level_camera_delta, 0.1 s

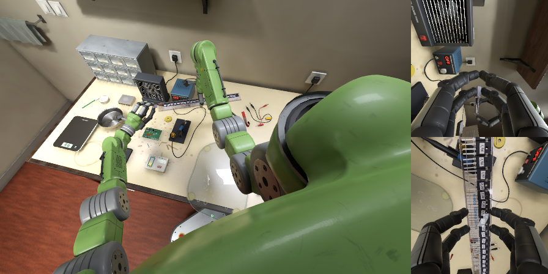R -7 625 563, 0 100 0, -17 0 99, 37, tips 19 -27 146, 18 26 145, -18 26 146, -18 -27 146. L -274 625 534, 43 0 90, 1 -100 0, 0, tips 18 5 146, 18 -8 146, -18 -12 146, -18 10 147. Head -32 60. Camera 845, 0 87 49, 100 0 0

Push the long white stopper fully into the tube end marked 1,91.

R500499500500500500485t500537481i500451468m500450468r500549472 L501501499501500492501t500498499i500503499m500505498r500494498
